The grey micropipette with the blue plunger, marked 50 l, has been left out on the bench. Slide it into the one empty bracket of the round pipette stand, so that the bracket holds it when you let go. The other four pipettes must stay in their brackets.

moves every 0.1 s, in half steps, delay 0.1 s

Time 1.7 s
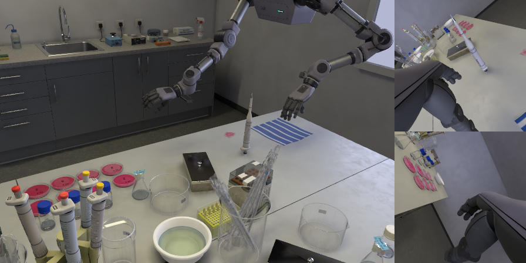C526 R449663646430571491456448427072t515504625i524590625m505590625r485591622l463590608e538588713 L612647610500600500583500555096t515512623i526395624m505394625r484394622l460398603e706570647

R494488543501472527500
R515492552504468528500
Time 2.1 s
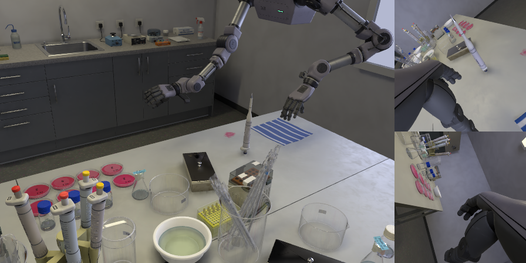C526 R449660655421557477483444419072t515503625i524590625m505590625r485591622l463590608e542596722 L612647610500600500583500555096t515512623i526395624m505394625r484394622l460398603e706570647

R585494565508450535500
R612498570511448536500
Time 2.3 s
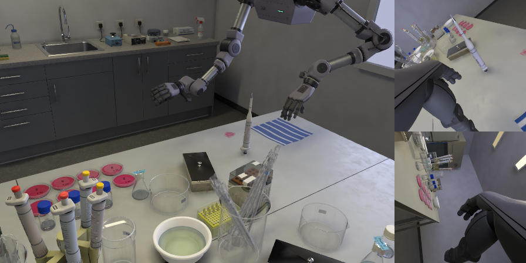C526 R454659660419550468498444417072t515503625i524590625m505590625r485591622l463590608e548603731 L612647610500600500583500555096t515512623i526395624m505394625r484394622l460398603e706570646

R628500571514448538500
R630498566514452539500
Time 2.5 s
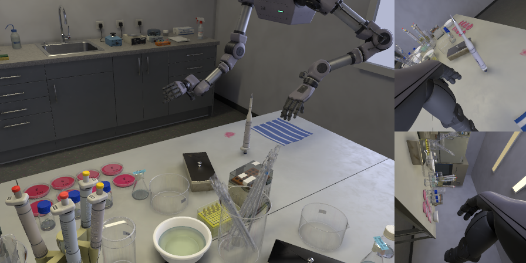C526 R469659669422539452527452417072t515503625i524590625m505590625r485591622l463590608e556609743 L612647610500600500583500555096t515512623i526395624m505394625r484394622l460398603e705570646

R626496561513458542500
R627498558513462547500
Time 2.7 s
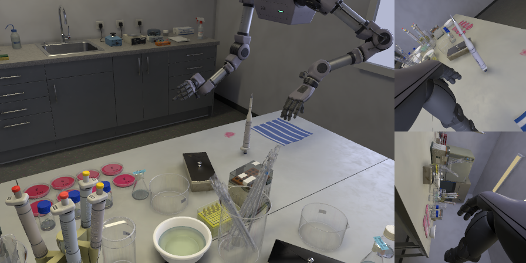C526 R483658675425532442546462420072t515503625i524590625m505590625r485591622l463590608e564612754 L612647610500600500583500555096t515512623i526395624m505394625r484394622l460398603e706570646

R630504559512464551500
R621510558508468550500
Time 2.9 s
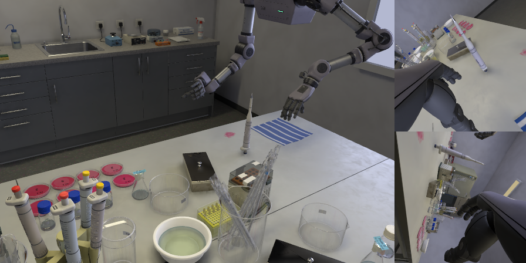C526 R497658681429523433562475426072t515503625i524590625m505590625r485591622l463590608e573613763 L612647610500600500583500555096t515512623i526395624m505394625r484394622l460398603e705570646

R611516555502472546500
R589518546497478537500
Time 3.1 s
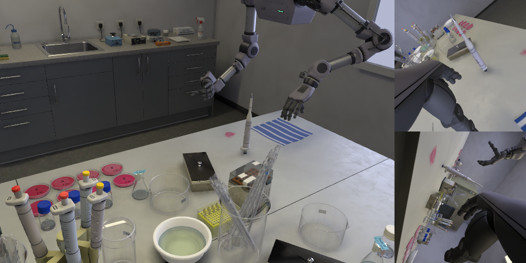C526 R510659687434512426574489433072t515503625i524590625m505590625r485591622l463590608e580613770 L612647610500600500583500555096t515512623i526395624m505394625r484394622l460398603e706570646

R559514534494486525500
R533508520497492514500
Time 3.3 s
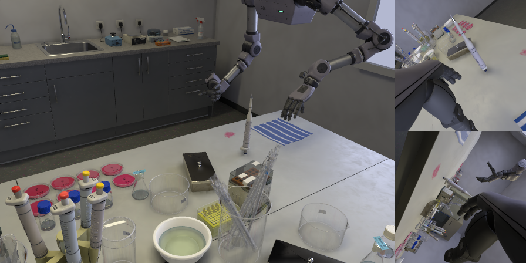C526 R519661692439504421579498439072t515503625i524590625m505590625r485591622l463590608e584612774 L612647610500600500583500555096t515512623i526395624m505394625r484394622l460398603e706570647

R514504510
hold
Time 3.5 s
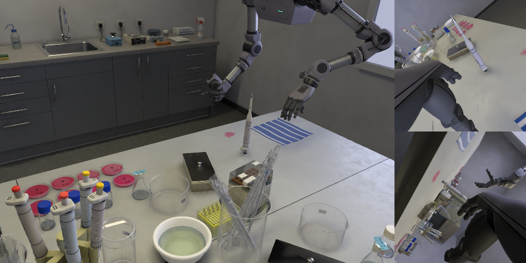C526 R522662694440501420580500440072t515503625i524590625m505590625r485591622l463590608e586611776 L612647610500600500583500555096t515512623i526395624m505394625r484394622l460398603e705570647

hold
hold
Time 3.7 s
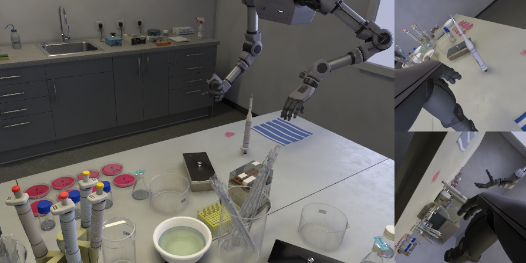C526 R522662693441500420580500441072t515503625i524590625m505590625r485591622l463590608e586611776 L612647610500600500583500555096t515512623i526395624m505394625r484394622l460398603e706571647

hold
R500500500 B501498504
B502496510
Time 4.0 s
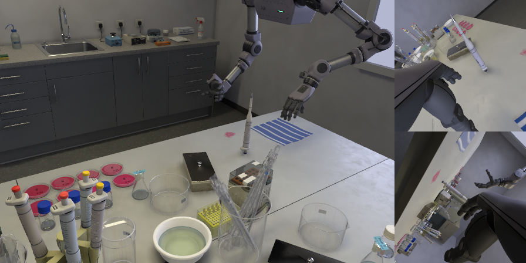C526 R522662693441500420580500441072t515503625i524590625m505590625r485591622l463590608e586611776 L612647610500600500583500555096t515512623i526395624m505394625r484394622l460398603e705571647

B503492517
B504489525
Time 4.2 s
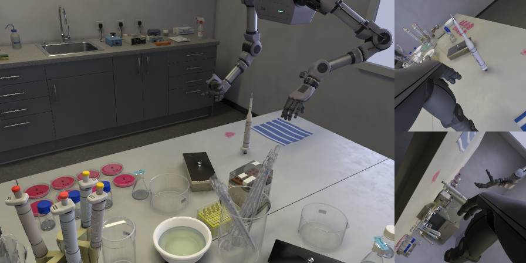C526 R522662693442500419581500442072t515503625i524590625m505590625r485591622l463590608e584611776 L613647610500600500583500556096t515512623i526395624m505394625r484394622l460398603e706571648

B505486532
B506483538
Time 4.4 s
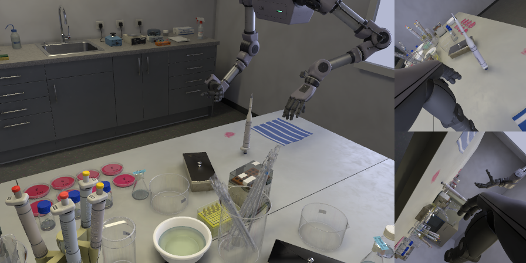C526 R521662691444500417583500444072t515503625i524590625m505590625r485591622l463590608e581611776 L615647612500600500580500559096t515512623i526395624m505394625r484394622l460398603e706570653

B508480545
B509478551
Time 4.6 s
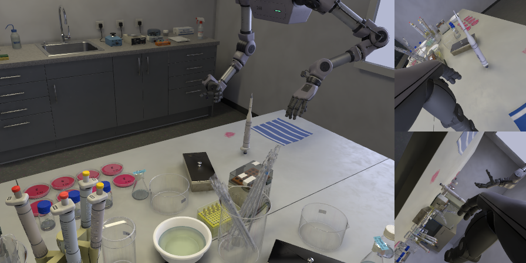C526 R520662688449500414586500449072t515503625i524590625m505590625r485591622l463590608e574611777 L618647614500600500577500564096t515512623i526395624m505394625r484394622l460398603e707570661

B510476557
B511473561
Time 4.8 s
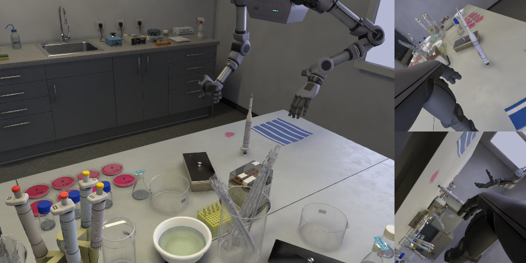C526 R518662684456500410590500456072t515503625i524590625m505590625r485591622l463590608e566611777 L622647618500600500572500570096t515512623i526395624m505394625r484394622l460398603e707570671

B512471566
B513469570
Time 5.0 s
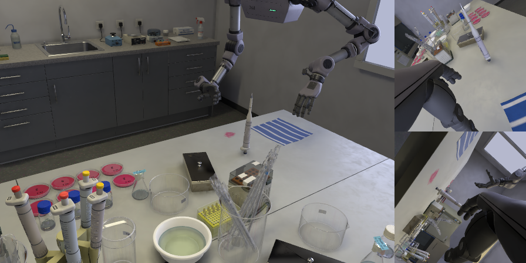C526 R517662679464500407593500464072t515503625i524590625m505590625r485591622l463590608e556611776 L627647623500600500565500576096t515512623i526395624m505394625r484394622l460398603e706570684

B514468574
B515466578
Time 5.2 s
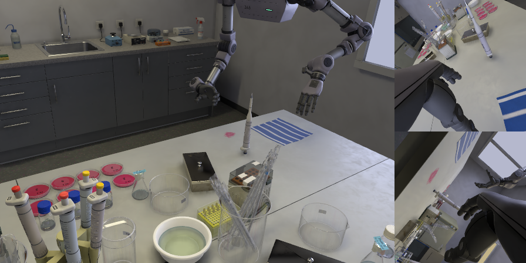C526 R516662673474500403597500474072t515503625i524590625m505590625r485591622l463590608e545611774 L631647629500600500557500582096t515512623i526395624m505394625r484394622l460398603e704570698

B515466580
B516464583
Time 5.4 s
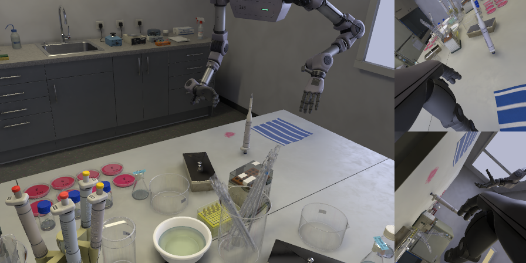C526 R516662667486500401599500486072t515503625i524590625m505590625r485591622l463590608e533611770 L635647636500600500547500588096t515512623i526395624m505394625r484394622l460398603e700570713

B516464585
B516464584
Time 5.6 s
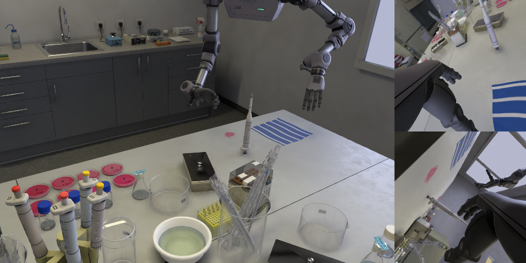C526 R517662660498500400600500498072t515503625i524590625m505590625r485591622l463590608e520611764 L639647644500600500535500594096t515512623i526395624m505394625r484394622l460398603e693570729

B516463586
B516464584
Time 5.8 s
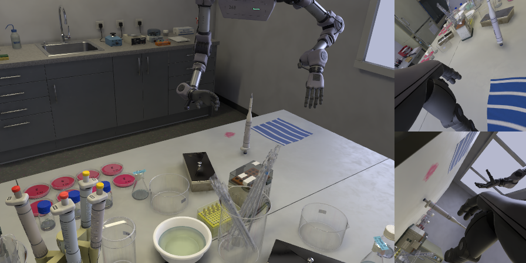C526 R518662653511500401599500511072t515503625i524590625m505590625r485591622l463590608e509611757 L641647653500600500523500597096t515512623i526395624m505394625r484394622l460398603e684570744

B516465581
B515466579
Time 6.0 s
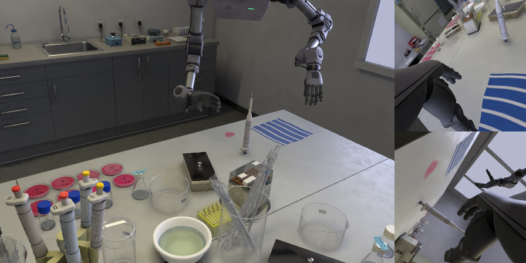C526 R520662646524500403597500524072t515503625i524590625m505590625r485591622l463590608e498611748 L642647662500600500510500599096t515512623i526395624m505394625r484394622l460398603e674570758

B514466577
B514468574
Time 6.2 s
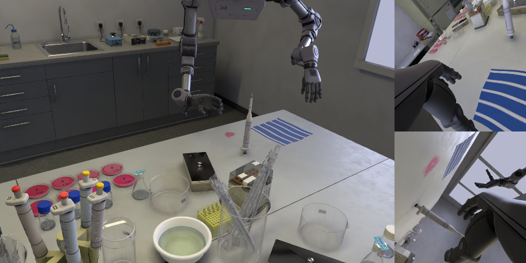C526 R524662640536500407593500536072t515503625i524590625m505590625r485591622l463590608e488611738 L643647671500600500498500600096t515512623i526395624m505394625r484394622l460398603e662570769

B513470570
B512471567
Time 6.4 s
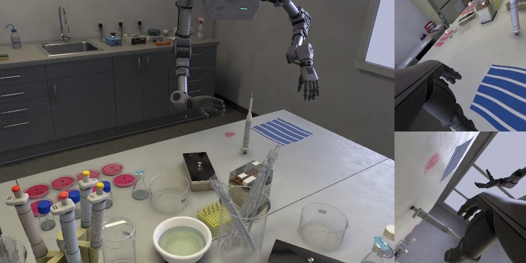C526 R527662635546500411589500546072t515503625i524590625m505590625r485591622l463590608e481611728 L642647679500600500487500599096t515512623i526395624m505394625r484394622l460398603e650570779

B511473562
B510476556
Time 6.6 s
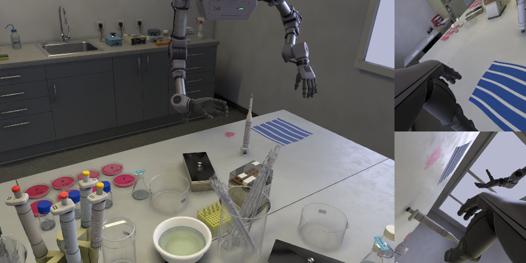C526 R531662630555500416584500555072t515503625i524590625m505590625r485591622l463590608e475611718 L640647686500600500477500597096t515512623i526395624m505394625r484394622l460398603e638570787

B509478550
B508480546
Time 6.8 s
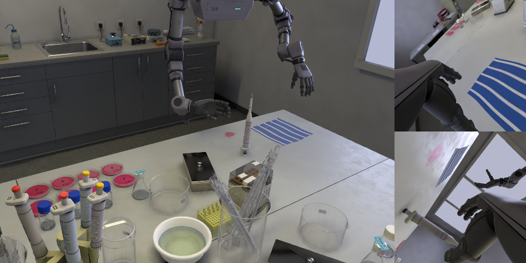C526 R534662627562500421579500562072t515503625i524590625m505590625r485591622l463590608e471611710 L638647692500600500468500595096t515512623i526395624m505394625r484394622l460398603e627570792

B507483539
B506486533
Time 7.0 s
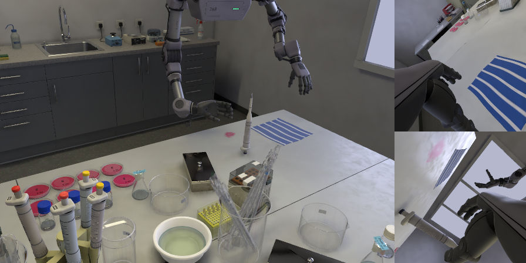C526 R536662625566500425575500566072t515503625i524590625m505590625r485591622l463590608e469611703 L637647695500600500463500593096t515512623i526395624m505394625r484394622l460398603e619570795

B504489525
B503492518
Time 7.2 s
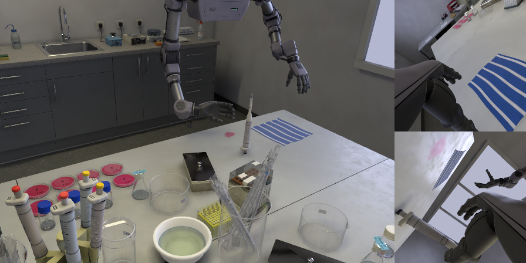C526 R539662622571500430570500571072t515503625i524590625m505590625r485591622l463590608e467611698 L635647700500600500457500590096t515512623i526395624m505394625r484394622l460398603e612570798

B501495510
hold
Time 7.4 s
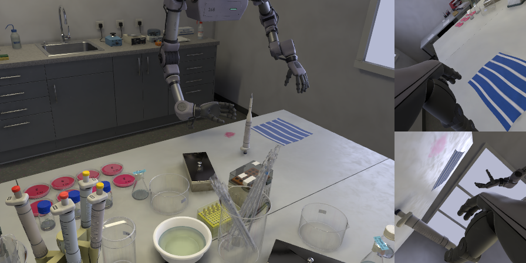C526 R541662622573500432568500573072t515503625i524590625m505590625r485591622l463590608e466611694 L634647702500600500454500589096t515512623i526395624m505394625r484394622l460398603e608570799

hold
hold
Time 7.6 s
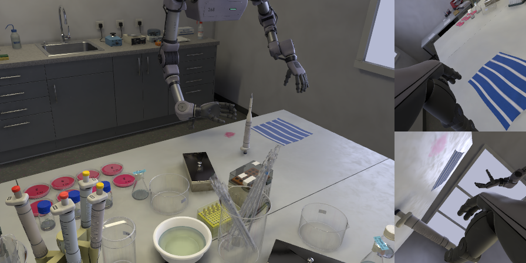C526 R541662621574500432568500574072t515503625i524590625m505590625r485591622l463590608e466611694 L634647702500600500454500589096t515512623i526395624m505394625r484394622l460398603e607571799

hold
hold
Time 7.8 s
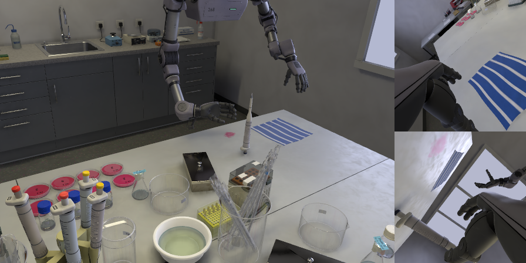C526 R541662622574500432568500574072t515503625i524590625m505590625r485591622l463590608e466611694 L634647702500600500454500589096t515512623i526395624m505394625r484394622l460398603e607571799

R515512488t500502500i500497500m500498500r500498500l501495501
R535528474t500505500i499494500m500494500r501494500l502491501
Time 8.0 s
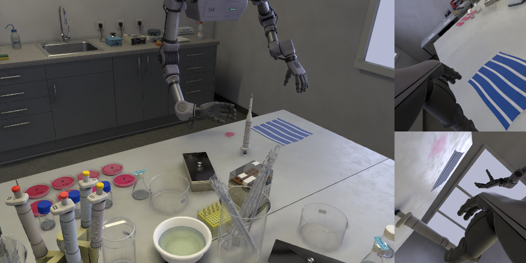C526 R541662621574500432568500574072t515503625i524590625m505590625r485591622l463590608e466611694 L634647702500600500454500589096t515512623i526395624m505394625r484394622l460398603e607571799

R558538456t500509500i499491500m500491500r501491500l502489501
R569540445t500511500i499490500m500489500r501489500l501495500
